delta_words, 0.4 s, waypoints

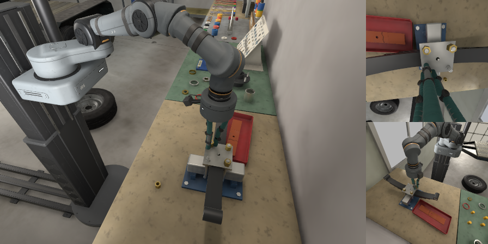R 105 510 449, -1 100 0, 45 0 -90, 18. Base. Camera 669, 1 68 73, 100 -2 0

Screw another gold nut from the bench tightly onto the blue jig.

R left 1 tipnear 1 cw 51 close 4
